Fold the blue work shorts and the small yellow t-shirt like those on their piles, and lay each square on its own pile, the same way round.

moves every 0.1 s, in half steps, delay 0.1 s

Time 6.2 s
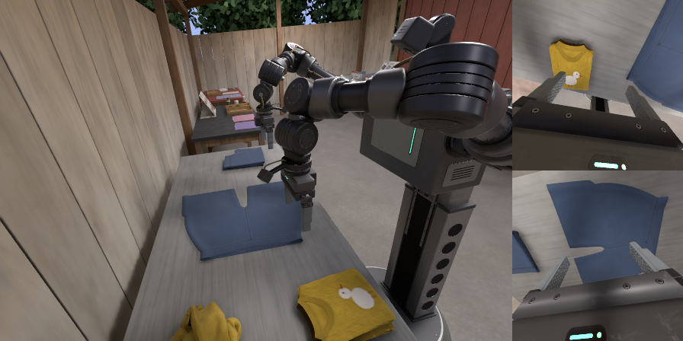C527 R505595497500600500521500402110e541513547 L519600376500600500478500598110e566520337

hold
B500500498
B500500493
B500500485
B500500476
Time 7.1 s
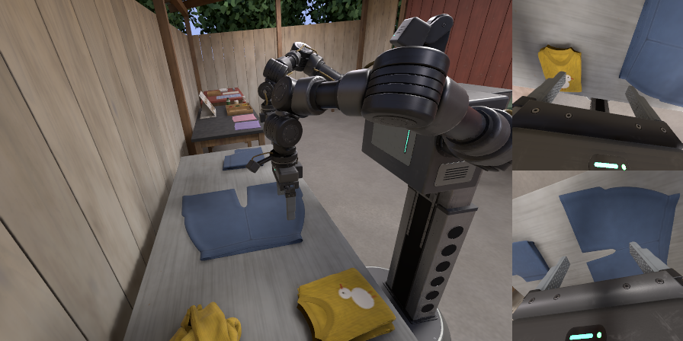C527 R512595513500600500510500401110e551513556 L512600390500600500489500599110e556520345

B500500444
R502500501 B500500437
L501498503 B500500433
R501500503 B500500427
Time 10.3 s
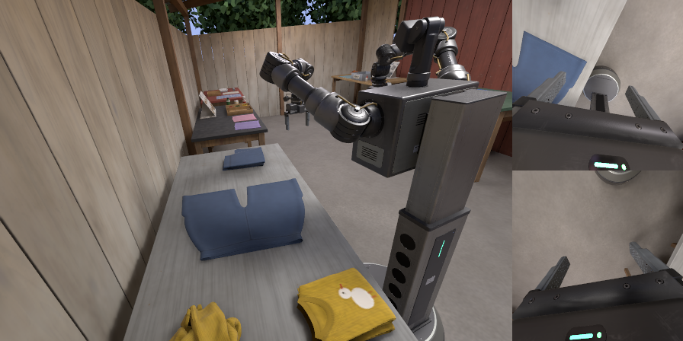C527 R664594599500600500408500462110e719513572 L547600564500600500592500538110e518520510

B559500501
B563500501
B564500500
B565500500
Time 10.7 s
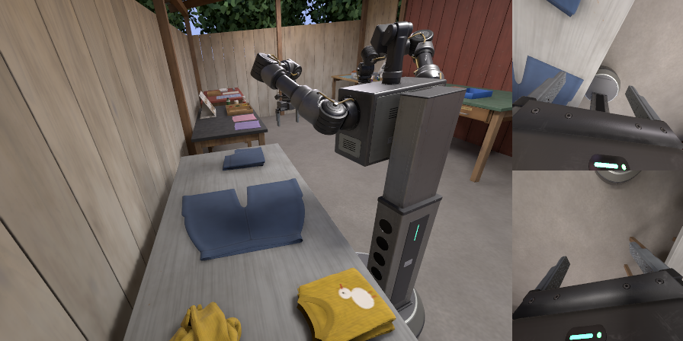C527 R654595624500600500408500462110e710513594 L537600588500600500592500538110e508520533

B564500500
B558500500
B552500500
B543500500
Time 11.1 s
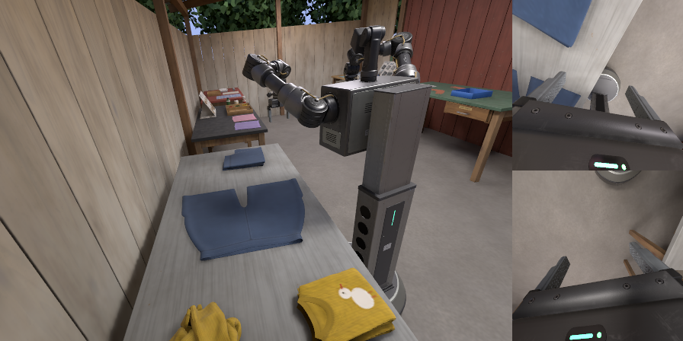C527 R644595649500600500408500462110e700513619 L527601613500600500592500538110e498520557

B532500500
B521500500
B510500500
hold
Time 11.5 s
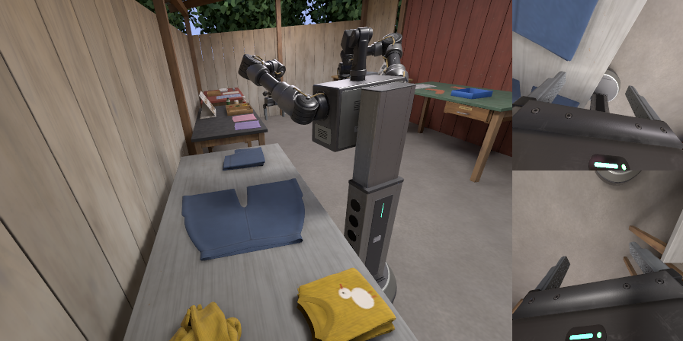C527 R639595660500600500408500462110e694513633 L522601625500600500592500538110e492520571

hold
hold
hold
hold
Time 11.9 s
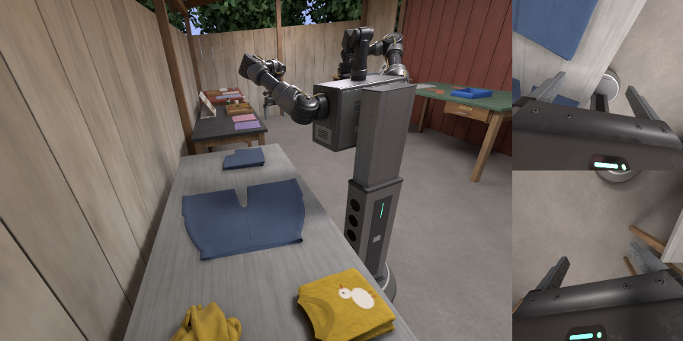C527 R639595659500600500408500462110e694513633 L523600624500600500592500538110e492520572

hold
hold
hold
B500500501
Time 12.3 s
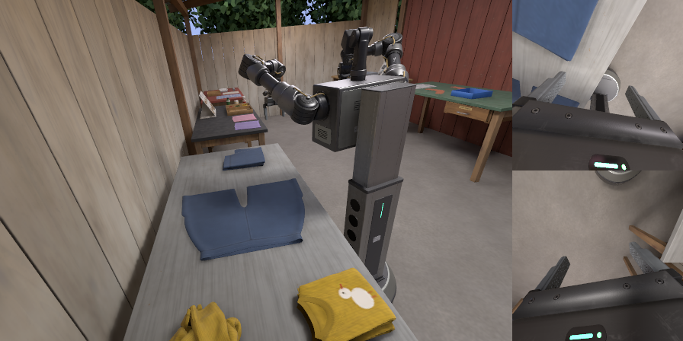C527 R639595660500600500408500462110e694513633 L522600624500600500592500538110e492520572

B500500506
B500500514
B500500523
R496498499 L497500497 B500500531
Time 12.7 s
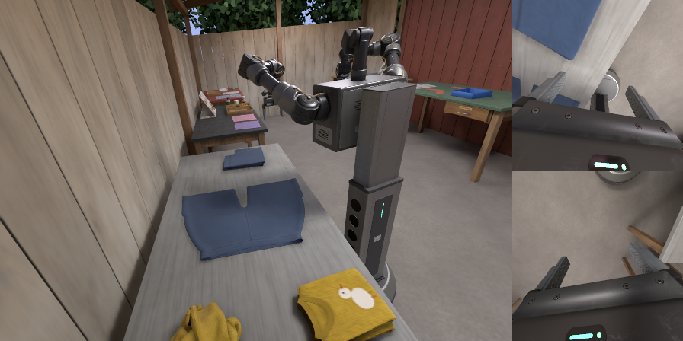C527 R636595660500600500409500459110e692513635 L520600622500600500591500541110e491520569

B500500539
R496500499 B500500545
L498500499 B500500551
B500500557
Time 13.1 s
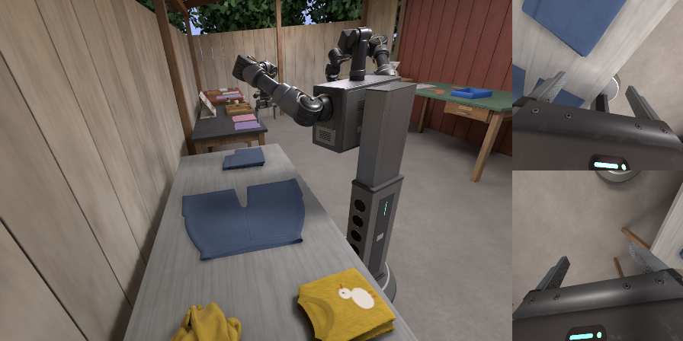C527 R617595662500600500414500449110e678513643 L507600609500600500586500552110e486520555

L499500497 B500500563
R499498497 B500500568
B500500573
B500500576
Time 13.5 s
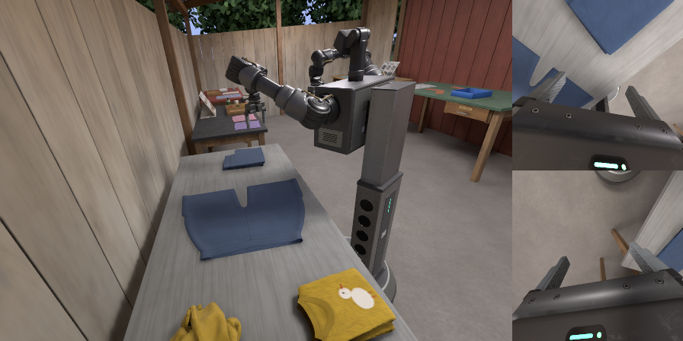C527 R589595660500600500426500433110e653513652 L491600587500600500574500567110e481520531

B500500579
R500500500 L501498498 B500500583
B500500584
B500500585
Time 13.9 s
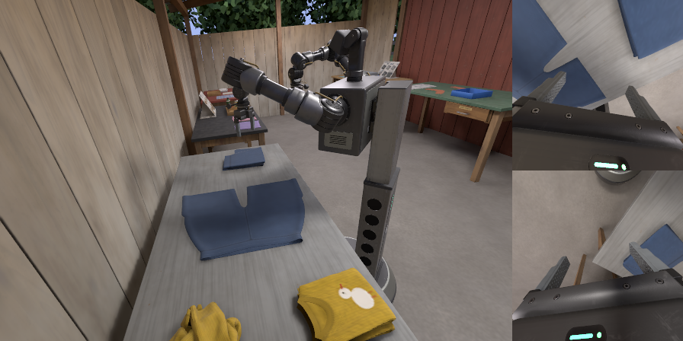C527 R555595650500600500444500417110e620513658 L478600556500600500556500583110e481520499

B500500585
B500500586
B500500583
B500500581
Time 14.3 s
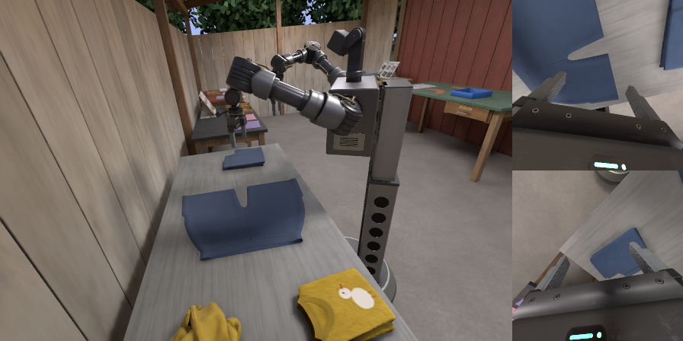C527 R524595631500600500466500406110e584513655 L472600520500600500534500594110e489520466

B500500578
B500500574
B500500568
L501500503 B500500565
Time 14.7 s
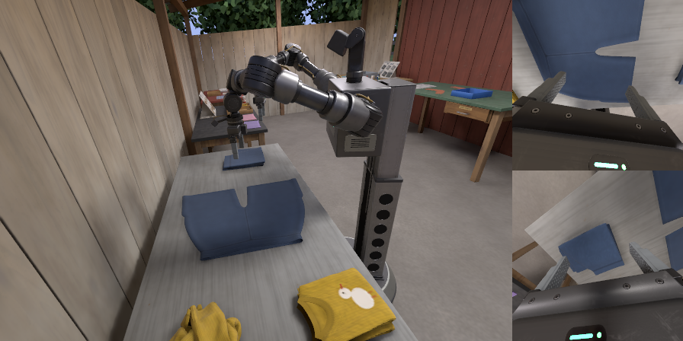C527 R500595607500600500488500401110e553513644 L475600488500600500511500599110e504520439

B500500559
B500500554
R502500501 B500500546
B500500539
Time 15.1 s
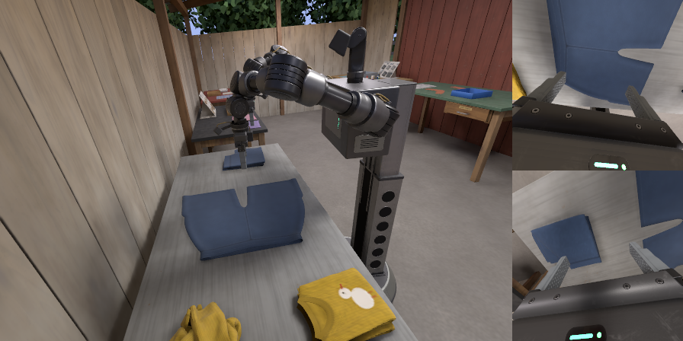C527 R486595586500600500506500400110e531513631 L481600465500600500494500600110e519520421

B500500532
R501498503 L499498504 B500500524
B500500517
R501500504 L499500504 B500500508
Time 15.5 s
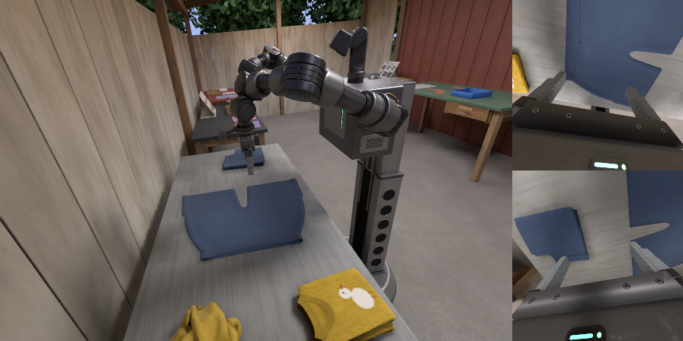C527 R481595575500600500514500401110e520513622 L486600453500600500486500599110e529520412

hold
hold
hold
hold
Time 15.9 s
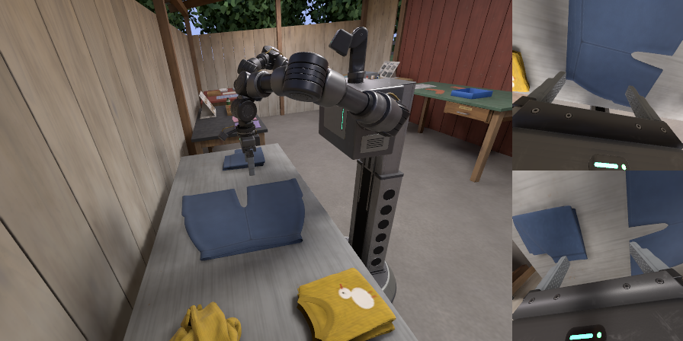C527 R480595574500600500515500401110e518513621 L487600453500600500485500599110e531520411

hold
R505502497500488500495 L503502497500512500495e506490502
R510508495500476500489 L505506497500524500489e510482503
R518514491500472500500 L510512495500528500500
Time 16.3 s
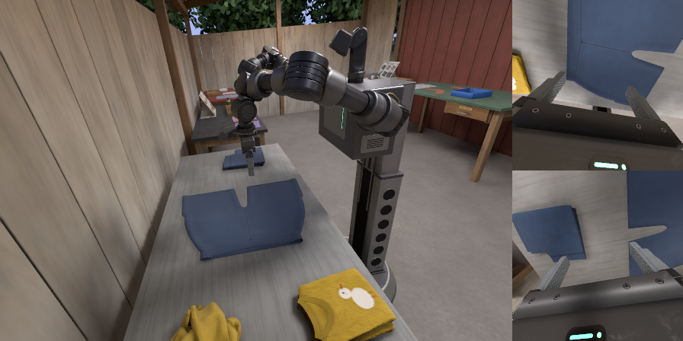C527 R481595574500600500521500402103e519514621 L487601452500600500490500600110e531520411

R525518487500472500495 L516516490500528500488
R531526481500472500500 L519522485500528500500
R537532476500472500494 L522528482500528500494
R544538474500472500500 L527534481500528500500
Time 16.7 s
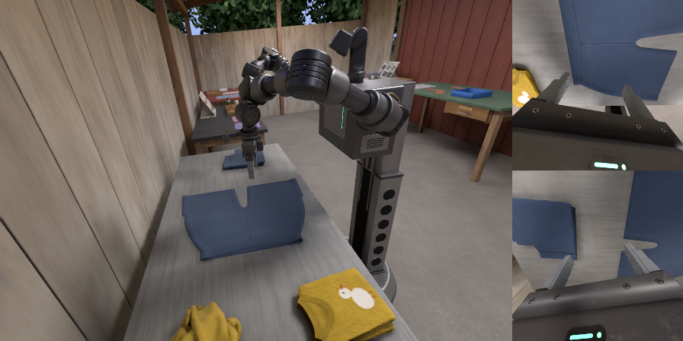C527 R486600571500600500540500409088e518515622 L490605450500600500511500599088e532519409

R549540471500472500495 L531536481500528500495
R555544471500472500500 L532538479500528500500e512512470
R556548469498472499494 L533542477500528500494
R559552466498472499500e477514474 L535546475500528500500
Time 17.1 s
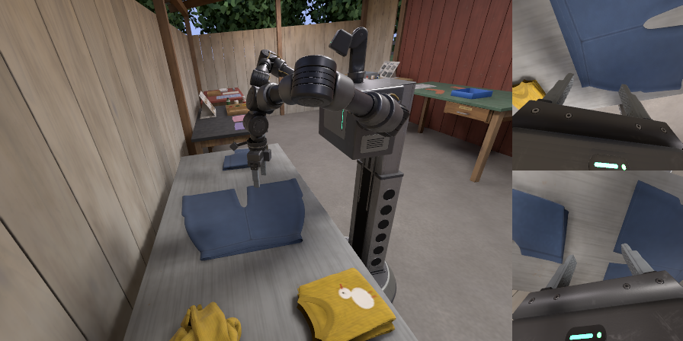C527 R497609565500600500559501419077e515518620 L496613446500600500532500595077e534522402

R559554464500472500495 L535548475500528500495
R559554464500472500500 L535548475500528500500
R559556464501472498494 L538550474500528500494
R559556466500472500500 L537552476500528500500
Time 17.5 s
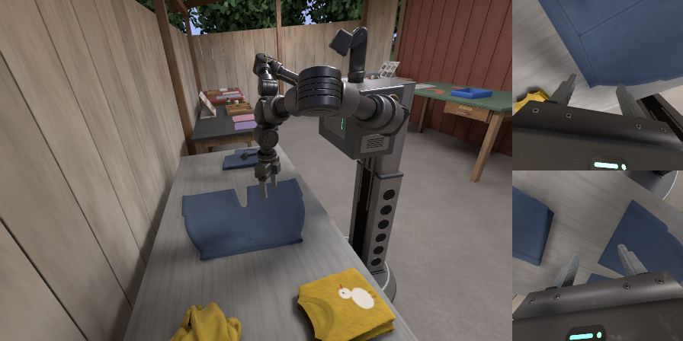C527 R509621557500600500574500433066e509522613 L504623441500600500551500586066e536527396

R556556469498472499495 L533550477500528500495
R546548475498476499500 L527542479501524498500
R536538480500482500500e479512441 L524532484501520498500
R534534479501482498494e502448400 L521530488500518500494
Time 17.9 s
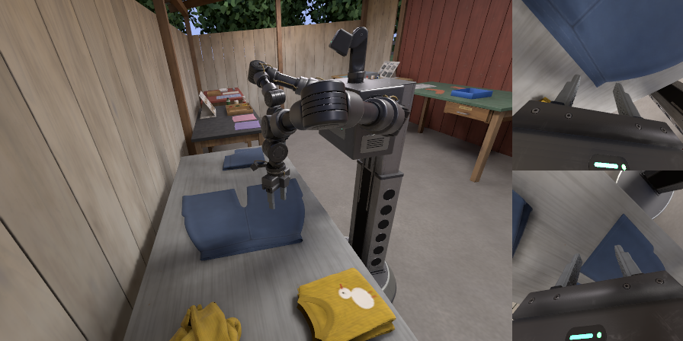C527 R520632551500600500585500448061e501529600 L511633436500600500566500575061e538534390

R534538479501480498500e528402343 L521534486500520500500e504516489
R532542479500476500495e533424328 L525542481500522500495
R527542479499474502500e511490378 L523544480500526500500
R526544483498474499500e489536429 L519542485500528500500e507548477
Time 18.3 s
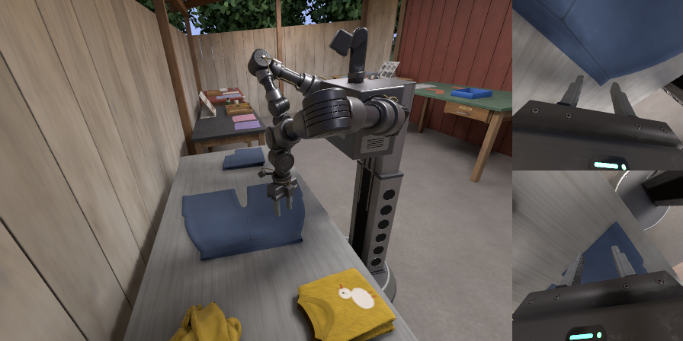C527 R527641547500600501593501462050e504517571 L516641433500600500577500564050e539538387

R524546491498474499500e477558461 L515542492500528500500e507552477
R519546491498472499500e472568483 L513544493500528500500
R518548489500472500500e471578493 L514546490500528500500
R516550488500472500500e471584497 L514550488500528500500e505544491
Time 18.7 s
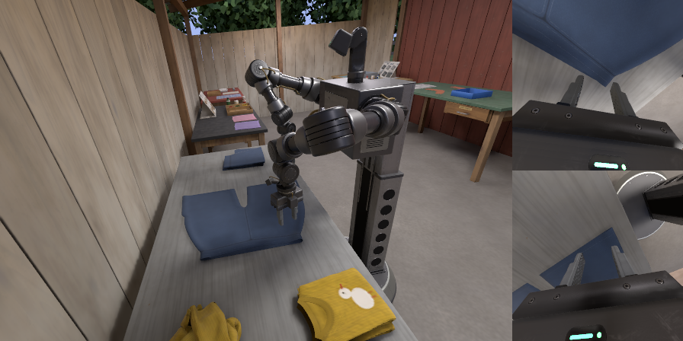C527 R532650544500600500598500482050e500528561 L519650430500600500589500546050e539548383

R514548490500472500500e477584501 L514550490499528502500e507554485
R511544491500472500500e479578508 L511544491499528502500e509550490
R508536494500472500500e486572512 L508536494500528500500
R508526496499472502500e489558515 L505524497500528500500
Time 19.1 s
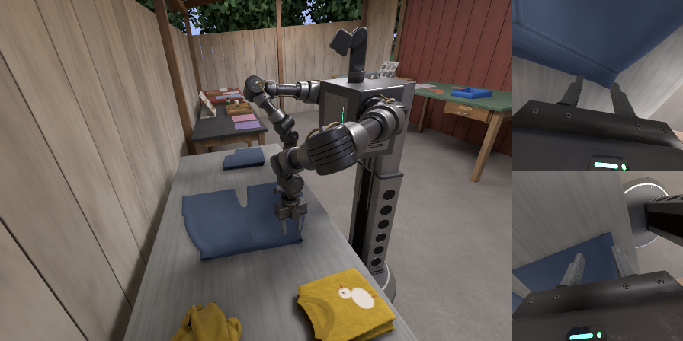C527 R535660542501600500600499503050e495545561 L521661428500600500597500526050e540558381

R505514497499480502500e492536512 L504514499500520500500
R503504499500490500500
R500500500 L500500500500502500500
hold
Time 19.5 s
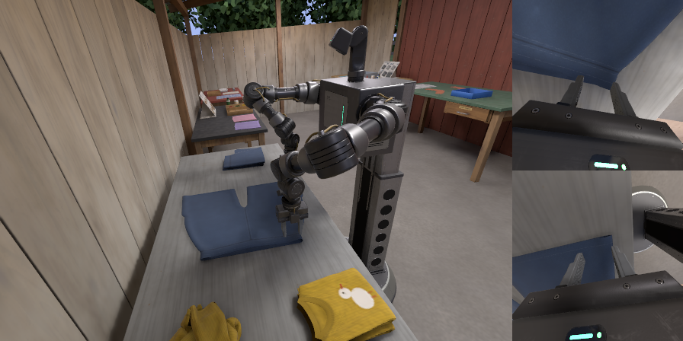C527 R536663541500600500599500515050e493553563 L522663428500600500599500515050e540560381

hold
R500504500 L498502499
R498508499 L500508500
R496514501 L500516500
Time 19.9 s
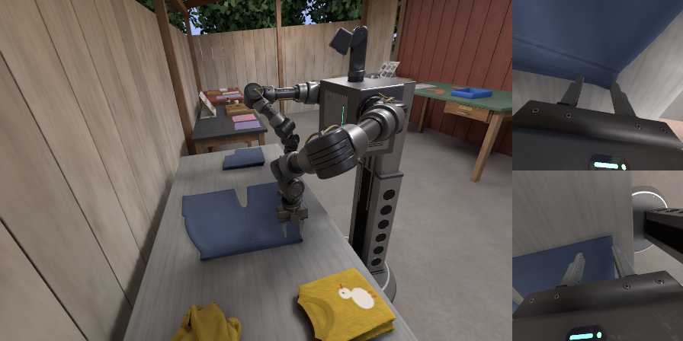C527 R536664541500600500599500515050e493554563 L522664428500600500599500514050e540560381

R494518500 L501520498
R496520501 L501520498
R496516501 L500516500
R497512501 L500512500
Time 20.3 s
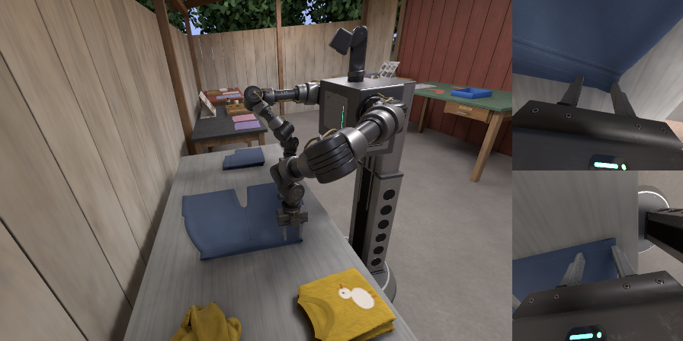C527 R534667541500600500599500515050e493557565 L522668427500600500599500515050e540563381

R500508500 L500506500
L500504500
R500504500 L500504500
R500504500 L500506500
